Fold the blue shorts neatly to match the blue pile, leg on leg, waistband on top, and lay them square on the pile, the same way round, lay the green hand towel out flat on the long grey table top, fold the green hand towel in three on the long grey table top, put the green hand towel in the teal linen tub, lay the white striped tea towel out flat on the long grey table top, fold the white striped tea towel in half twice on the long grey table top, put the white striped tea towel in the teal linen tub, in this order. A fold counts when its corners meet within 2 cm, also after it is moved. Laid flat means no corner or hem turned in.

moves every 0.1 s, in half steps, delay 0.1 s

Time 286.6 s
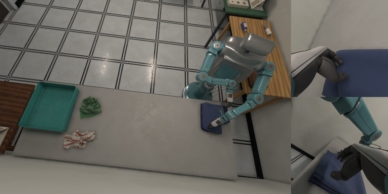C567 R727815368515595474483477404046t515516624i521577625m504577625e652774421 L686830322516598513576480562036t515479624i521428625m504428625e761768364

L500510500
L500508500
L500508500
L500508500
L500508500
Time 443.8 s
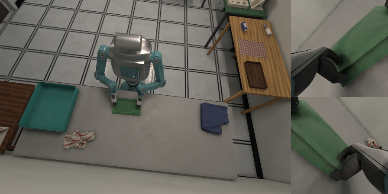C567 R444842382502599516494516401047t515516624i521577625m504578625e398821446 L504842376502599515507484599047t515484625i521423625m504422625e561821429

R499504494t500504500m500495500 L499504494498500500500t500496500m500504501
R500504496498500500500i500499500m500499500 L500504496496500500500t500497500i500504500m500504501
R500504496496500500500t500509499i500495500m500498500 L502504496496500500500t500496500i500504500m500504500
R500504496t501515497i500491499m500496499 L500504496496500500500t500498500i500501500m500501500
R500504496498500502500t501515496i500490498m500495499 Lt500493499i500505500m500502500
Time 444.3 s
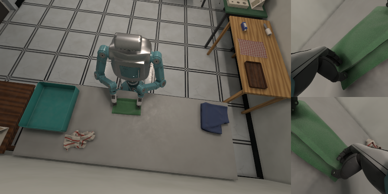C567 R444842381502599513494513401036t515522624i521572625m504573625e398821447 L504842375502599513507487599034t515478624i521429625m504428625e561821429

Rt501512497i500491498m500495499 Lt500499500i500500501m500500501
R500502500t500506499m500496500 Lt500494499i500504500m500502500
Rt499501500i500498500 L500502500t501489498i500508498m500504499
Rt499497501i500501501 Lt500492498i500506498
Rt499496502m500499501 Lt500497499i500503499m500502500
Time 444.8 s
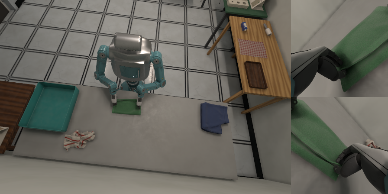C567 R444843380501599513494513401014t516536621i521562623m504567624e398821446 L504842374502599512506488599019t516468623i521436624m504433624e561821429

Rt500496502i500502501 Lt499502501i500499501
Rt500496502 Lt499504501
Rt500498501m500499500 Lm500500501
Ri500501501 Lt500502501
Rt500499500
R500502500498500498500 Li500499500
R500504500494500499500t500497500i500503500 L502504498496500500500t500502500i500498500m500499500
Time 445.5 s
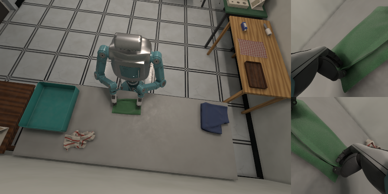C567 R444843380501599513494513401018t516531624i521563625m504566625e398821446 L504842375501599512507488599020t515470624i521436625m504434625e561821429

R500504498492500501500i500503501m500500501 L502504496494500501500m500500501
R500504498492500501500t500497501 L500504496494500503500i500498501m500500501
R500504496492500499500t500499501m500501501 L500504496494500503500t500499501i500500501m500501501
R500504496t500506499i500498499m500499499 L502504496494498501500t500495499i500501500
R500504496496502500500t501513497i500494498m500497499 L501504494t501488497i500505498m500502499
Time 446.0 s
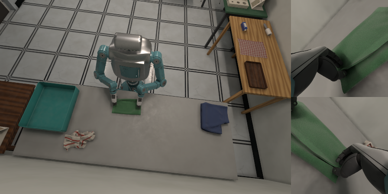C567 R444843380501600506494506400021t515528624i521564625m504565625e396821449 L504843374500600508507492599021t515472624i521436625m504436625e563821431

R499504494t501516496i500491498m500495499 L499504494498500500500t501483495i500508497m500504498
R499502494498500500500i500493498 L499502494496500500500t501487496m500503499
R499502494i500495499m500496499 L500502496t501492498
R499502494498500500500t501507498i500495499m500497500 L500502496498500500500e508496495
L499502494i500504499m500501500e508496495
